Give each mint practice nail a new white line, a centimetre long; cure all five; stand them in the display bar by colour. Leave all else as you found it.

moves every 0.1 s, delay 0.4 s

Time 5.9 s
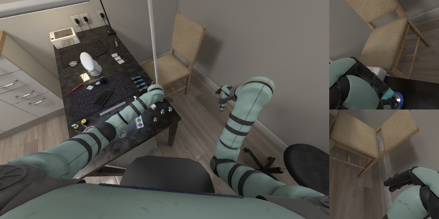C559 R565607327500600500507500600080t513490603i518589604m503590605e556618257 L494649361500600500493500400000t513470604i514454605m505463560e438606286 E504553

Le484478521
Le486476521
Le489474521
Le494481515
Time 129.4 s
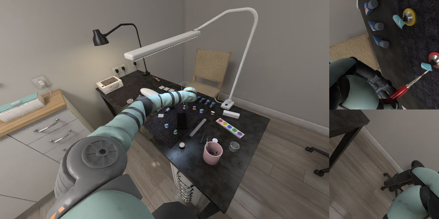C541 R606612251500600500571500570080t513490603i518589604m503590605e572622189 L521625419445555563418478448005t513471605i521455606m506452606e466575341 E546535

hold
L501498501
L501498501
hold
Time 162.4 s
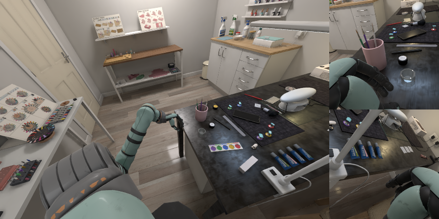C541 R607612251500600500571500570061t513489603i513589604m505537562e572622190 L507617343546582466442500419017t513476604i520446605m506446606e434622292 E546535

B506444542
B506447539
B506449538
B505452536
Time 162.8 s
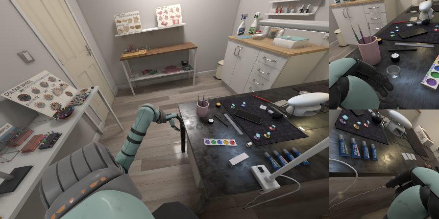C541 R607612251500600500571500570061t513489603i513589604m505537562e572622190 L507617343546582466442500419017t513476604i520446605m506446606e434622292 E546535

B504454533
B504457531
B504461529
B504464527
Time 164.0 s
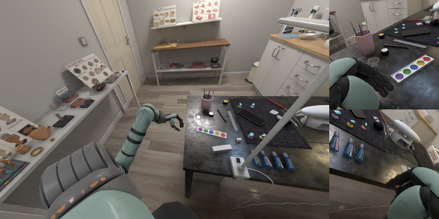C541 R607612251500600500571500570061t513489603i513589604m505537562e572622190 L507617343546582467442500419017t513476604i520446605m506446606e433622292 E546535

B500496503
hold
hold
hold
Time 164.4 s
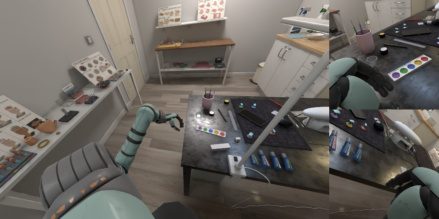C541 R607612251500600500571500570061t513489603i513589604m505537562e572622190 L507617343546582467442500419017t513476604i520446605m506446606e433622292 E546535

hold
hold
B502498503
B506494512
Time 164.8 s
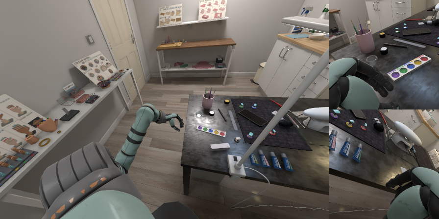C541 R607612251500600500571500570061t513489603i513589604m505537562e572622189 L507617343546582466442500419017t513476604i520446605m506446606e434622291 E546535

B513489525
B519484537
B525479547
B530475556
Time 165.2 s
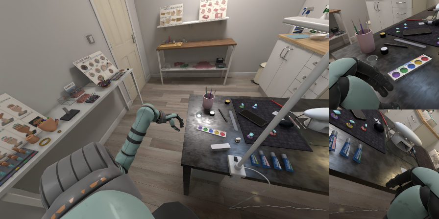C541 R607611251500600500571500570061t513489603i513589604m505537562e572622189 L507617343547582466442500419017t513476604i520446605m506446606e434622292 E546535

B534472564
B537470569
B540468573
B541467576
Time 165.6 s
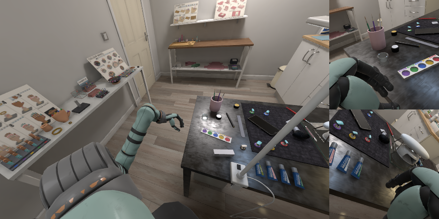C541 R607612251500600500571500570061t513489603i513589604m505537562e570622188 L507617343546582466442500419017t513476604i520446605m506446606e434622293 E546535

B541468575
B540469573
B537470568
B533473562
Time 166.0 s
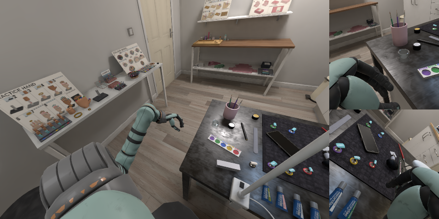C541 R607612251500600500571500570061t513489603i513589604m505537562e569622187 L507617343546582466442500419017t513476604i520446605m506446606e434622293 E546535

B528477553
B523480544
B518485533
B511491521
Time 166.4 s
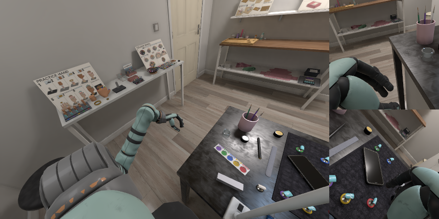C541 R606612251500600499571501570061t513489603i513589604m505537562e568622187 L507617343546582466442500419017t513476604i520446605m506446606e433622293 E546535

B505496509
hold
hold
hold
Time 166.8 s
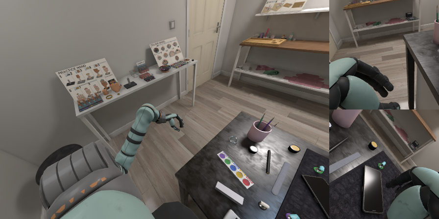C541 R606612251500600500571500570061t513489603i513589604m505537562e570622189 L506617343546582467442500419017t513476604i520446605m506446606e432622292 E546535

hold
E498500
E487501
E465502
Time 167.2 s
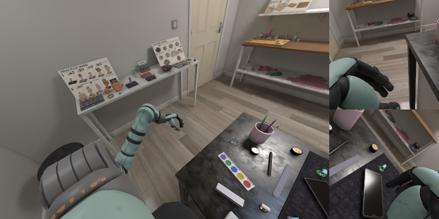C541 R607611251500600500571500570061t513489603i513589604m505537562e572622189 L507617343546582466442500419017t513476604i520446605m506446606e434622291 E546535

E435504
E404506
E377508
E357510
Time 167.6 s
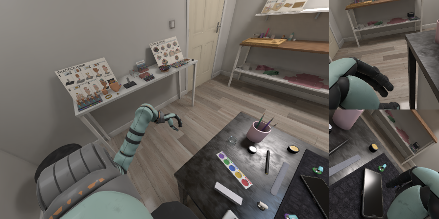C542 R606612254500600500569500572061t513489603i513589604m505537562e573622191 L503617343547582468444500417017t513476604i520446605m506446606e432622289 E544535

E345510
E343510
E349510
E364509
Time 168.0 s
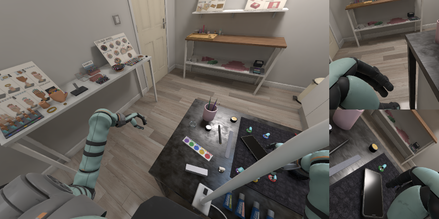C545 R591610289500600500541500591061t513489603i513589604m505537562e581621219 L464615337555582486475500403017t513476604i520446605m506446606e415621263 E524537

E387507
E417505
E450503
hold
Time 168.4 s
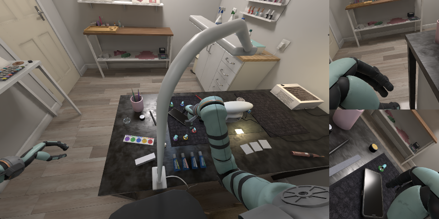C548 R525609335500600500467500595061t513489603i513589604m505537562e566620277 L399614284550582527548500412017t513476604i520446605m506446606e414619196 E481539

hold
hold
hold
hold
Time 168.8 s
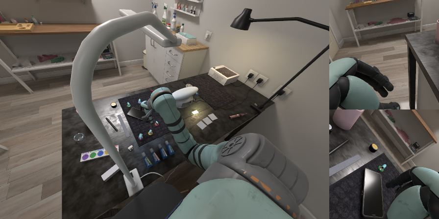C548 R487609337500600500437500578061t513489603i513589604m505537562e545620296 L387614246538582543575500434017t513476604i520446605m506446606e431620168 E461541

hold
R511502505501505504500t500502501i500498501
R520504510501511509500t500507501i500493501
R524505513501513511500t500512501i500489501
R525506514502513511500t500512501i500488501
R525507513502514511500i500492499
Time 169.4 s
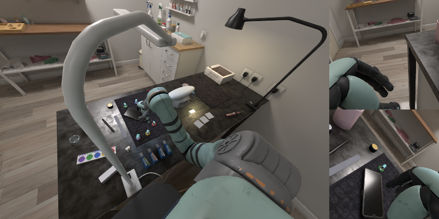C548 R485609337500600500435500576061t513489603i513589604m505537562e544620297 L386614244537582544576500436017t513476604i520446605m506446606e432620167 E460541

R525506513502514511500t500505499i500499499
R525506513502513511500t500499499
R525507513503513511500t500504500i500490500m500500499
R525507513503514511500t500499499i500498500m500499500
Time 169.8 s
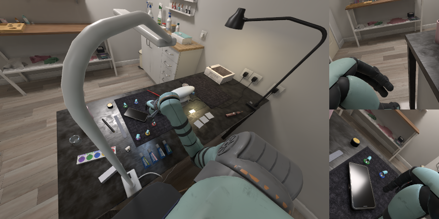C548 R494612342486599503451490587044t513500606i513577606m505537562e557622292 L386614244537582544576500436017t513476604i520446605m506446606e432620167 E460541

R525506513502514511500t500503500i500495500m500499500
R524506513502514511500t500500499i500504500m500500501
R524507512502514511500
R524507512502514511500
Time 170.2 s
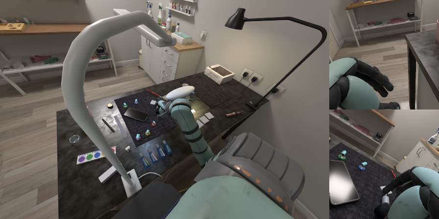C548 R504615349470595510472481594038t513504605i513573605m505537562e567623281 L386614244537582544576500436017t513476604i520446605m506446606e432620167 E460541

R524507512502514511500e508499483
R524507513502514511500e513496487
R524507513502513511500e512496489
R524507512502513511500e508497490
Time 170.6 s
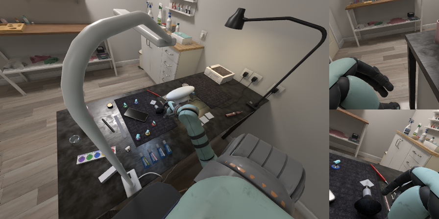C548 R515619355458588520496476597035t513506604i513572606m505536563e570624271 L386614244537582544576500436017t513476604i520446605m506446606e432620167 E460541

R523507512502514511500e501500489
R523506513503514511500e497501491
R523507512502514510500e498501493
R523507512502514510500e499500495
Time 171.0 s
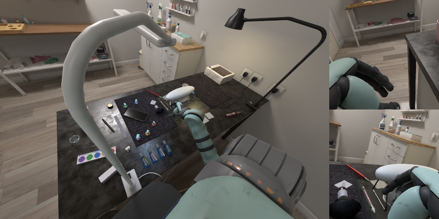C548 R525622361449580532520475595036t513506604i513573605m505537563e575622265 L386615244537582544576500436017t513476604i520446605m506446606e432620167 E460541

R523507513502514511500e498501497
R523507512502514511500e495502498
R523507512502514511500e493502499
R523507513502514511500e492502501
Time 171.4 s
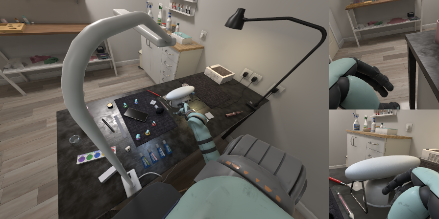C548 R535625368444570545544478587036t513506604i513573605m505537563e576622261 L386614244537582544576500436017t513476604i520446605m506446606e432620167 E460541

R523507513502514511500e491503503
R523507512502514510500e491504504
R522506512502513510500e491504505
R518505510502511509500e493502506
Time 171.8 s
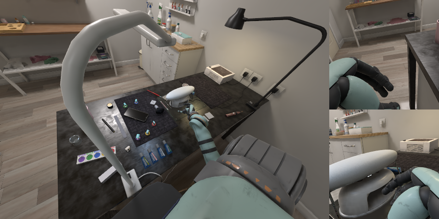C548 R545628374444559559564485575036t513506604i513573605m505537563e575622261 L386614244537582544576500436017t513476604i520446605m506446606e432620167 E460541

R514504507501509507500e496501505
R508502504500505504500e497501504
R503499501500502501500e498501502
Re499500500
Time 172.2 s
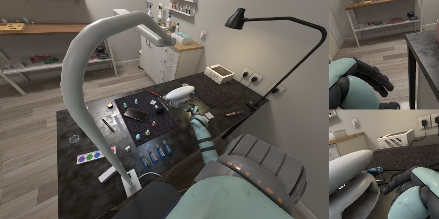C548 R555631380448548571579495561036t513506604i513573605m505537563e572624263 L386614244537582544576500436017t513476604i520446605m506446606e432620167 E460541

hold
hold
hold
hold
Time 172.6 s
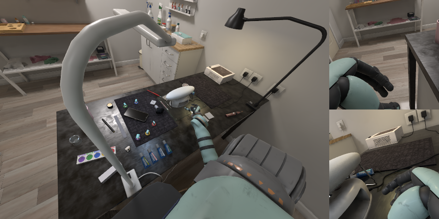C548 R559633383452544576584500554036t513506604i513573605m505537563e571624264 L386614244537582544576500436017t513476604i520446605m506446606e432620167 E460541

R500497499
hold
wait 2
R494504509e502500510
R486508518e501499520
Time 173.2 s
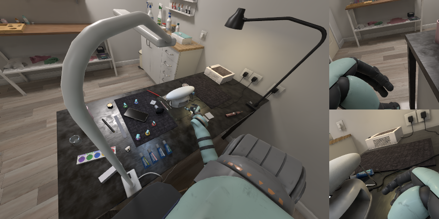C548 R559633382452544576584500554036t513506604i513573605m505537563e571624264 L386615244537582544576500436017t513476604i520446605m506446606e432620167 E460541

R483508522e494500524
R484505523e488501523
R488502518e488501519
R492499512e492500513
R496498505501500500500
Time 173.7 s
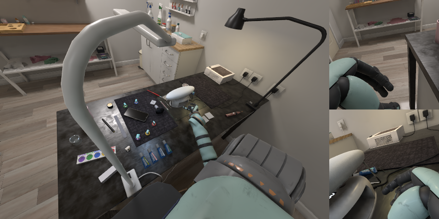C548 R555635387452544576584500554036t513506604i513573605m505537563e571624269 L386614244537582544576500436017t513476604i520446605m506446606e431620167 E460541

hold
hold
hold
R501499500t500498501i500502500
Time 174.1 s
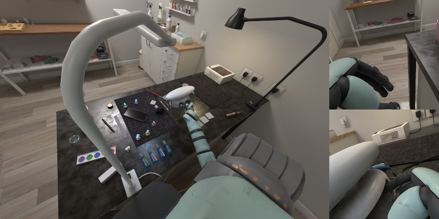C548 R550637395452544576584500554036t513506604i513573605m505537563e566624277 L386615244537582544576500436017t513476604i520446605m506446606e432620167 E460541

Rt500492501i500508500
Rt500489500i500511500
hold
Rt500494499i500507499
Rt500493499i500507498
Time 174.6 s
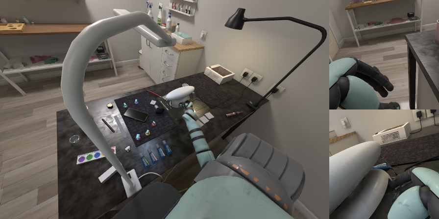C548 R549637395452543576584500554039t513504605i513574606m505537563e566624277 L386615244537582544576500436017t513476604i520446605m506446606e432620167 E460541

Rt500492499i500508498
Rt500491498i500509497
Rt500490498i500510497
Rt500489497i500511497
Rt500488497i500512497
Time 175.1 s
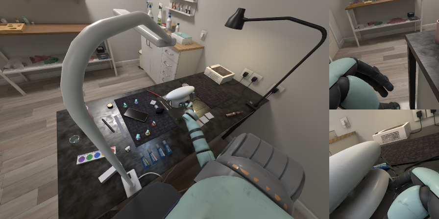C548 R549637395452543576584500554046t513499605i513580607m505537563e566624277 L386614244537582544576500436017t513476604i520446605m506446606e432620167 E460541

R501498498t500487496i500512496
R504498493t500486496i500513496
R508498487t500485496i500514496
R510498484t500484495i500515495
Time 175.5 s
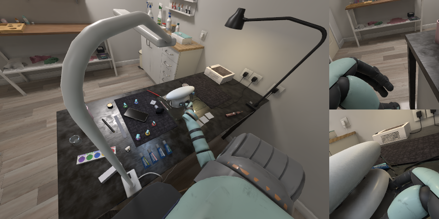C548 R549637395452543576584500554046t513499606i513580606m505537563e566624277 L386614244537582544576500436017t513476604i520446605m506446606e432620167 E460541

R511499483t500483495i500516494
R511499484i500516494
R510498485t500481494i500517493
R507498488t500481494i500519493e512497490
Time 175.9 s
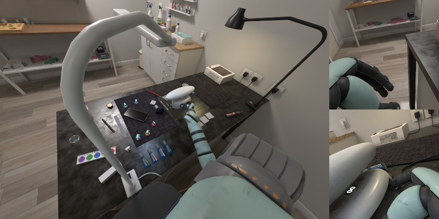C548 R552637391452544576584500554046t513499606i513580606m505537563e567624274 L386614244537582544576500436017t513476604i520446605m506446606e432620167 E460541

R505499492t500480493e512497494
R503499496t500479493i500520492
Ri500521491
Rt500478492i499523491
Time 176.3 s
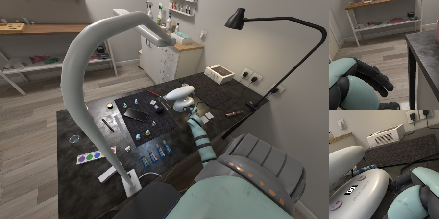C548 R556637385452544576584500554047t513499605i513580607m505537563e571624267 L386614244537582544576500436017t513476604i520446605m506446606e432620167 E460541

Rt500477491i500523490
Rt500488496i500513495
Rt500498499i500503498
Rt500500499i500501499
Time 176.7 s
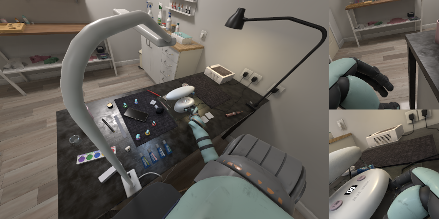C548 R557637384452543576584500554047t513499605i513580606m505537563e574623265 L386614244537582544576500436017t513476604i520446605m506446606e432620167 E460541

Rt500502499i500501499
Ri500501499
Rt500502500i500502499
Rt500506501i500502500m500500499
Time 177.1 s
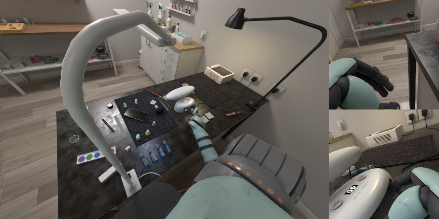C548 R557637384452543576584500554046t513499605i513580606m505537563e574623265 L386614244537582544576500436017t513476604i520446605m506446606e431620167 E460541

Rt501519500i501488501m500500498
Rt500499500i500503498m500500499
Rm500500501
Ri500507498m500500501
Rt500500499i500501500
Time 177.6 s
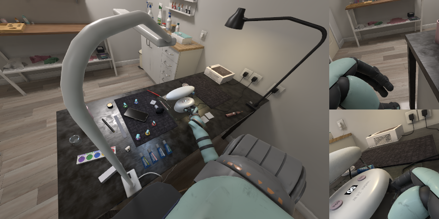C548 R557637384452543576584500554041t513503605i513577607m505537563e574623266 L386614244537582544576500436017t513476604i520446605m506446606e432620167 E460541

Rt500515499i500487501m500500498
Rt501525498i501476500m500500497
Rt500494500i500502499m500500501
R501498498t500492500i500510498m500500502
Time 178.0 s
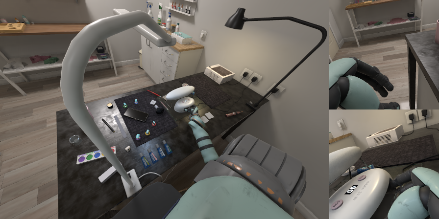C548 R557637384452543576584500554041t513503605i513578606m505537562e574623266 L386614244537582544576500436017t513476604i520446605m506446606e432620167 E460541

R505498491i499507499
R510498484499500500500t499500500i500497500
R514495478t500499500i500497500e518492481
R516492476e526488479
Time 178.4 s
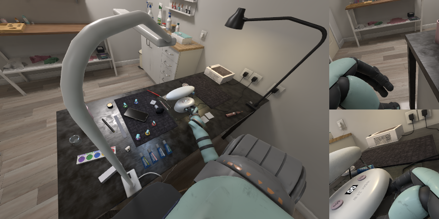C548 R557637384452543576584500554019t513518604i513563606m505537561e574623266 L386614244537582544576500436017t513476604i520446605m506446606e432620167 E460541

R514491478t500499500i500501500e522488481
R510493483e513492484
R506495491e506496492
Re502499497
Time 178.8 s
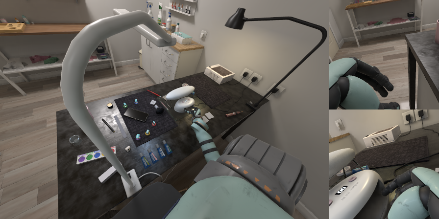C548 R561636377452544576585500553032t513509605i513570606m505537563e578621260 L386614244537582544576500436017t513476604i520446605m506446606e432620167 E460541

hold
hold
R490498495500494500500t500503500i500498500
R479497490500488501500t500508500i500493500
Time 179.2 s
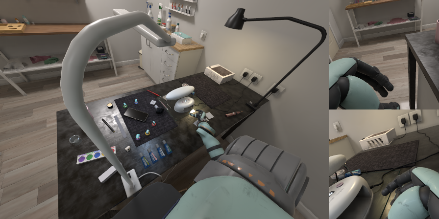C548 R565633370452544576584500554033t513508605i513571606m505537563e584617253 L386614244537582544577500436017t513476604i520446605m506446606e431620167 E460541

R474497486500485501500t500512500i500489500
R471497485501483500500t500511500i500488500
R470498485501482500500t500502499i500496499
R470498485500482501500t501513497i502486497m500500498
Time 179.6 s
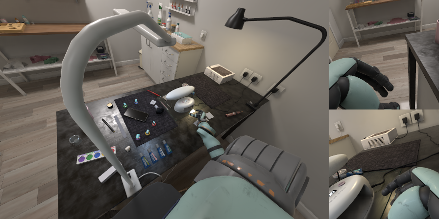C548 R563633369449544574582500557032t513508605i513570606m505537563e586617253 L386614244537582544576500436017t513476604i520446605m506446606e431620167 E460541

R469498485500482501500t500503500i500497500m499500500
R469498485500482500500m500500501e521484514
R469498486500482500500t500503499i500496499m500500501e521484518
R469499485500482501500t501515495i502484494m500500497e518486520
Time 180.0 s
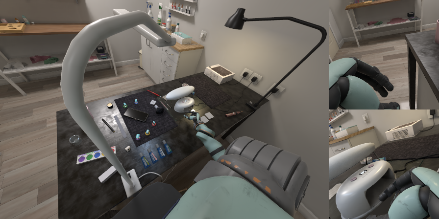C548 R550633363433544560567500575015t513520604i513559605m505537563e593612252 L386614244537582544576500436017t513476604i520446605m506446606e431620167 E460541

R469499485500482501500t500499501i500502501m500500499e515487523
R468498485500482501500i499508502m500500501e513487526
R469498486500483500500
R472499487500484500500m500500501
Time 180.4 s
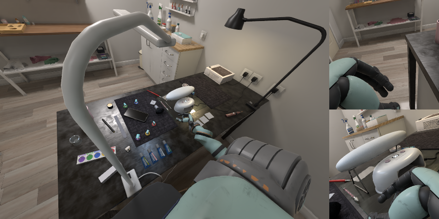C548 R535633357420543541545500589008t513524604i513554605m505537563e601606257 L386615244537582544577500436017t513476604i520446605m506446606e431620168 E460541

R478499490500487501500
R485498493500490500500
R492498495
hold
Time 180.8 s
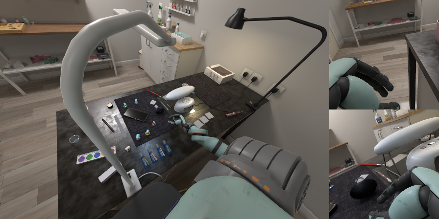C548 R523633350412543522524500597007t513525604i513553605m505537562e606602267 L386614244537582544576500436017t513476604i520446605m506446606e431620167 E460541

hold
hold
R492504501
R484509502
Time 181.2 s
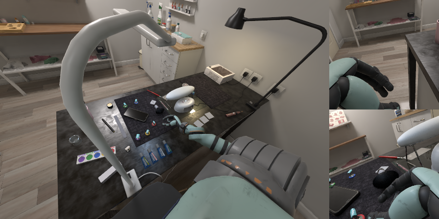C548 R514633346410543506507500600010t513523605i513555605m505537563e607599274 L386614244537582544576500436017t513476604i520446605m506446606e431620167 E460541

R480510501501499501500
R480509501
R483506501500500500500
R487502500
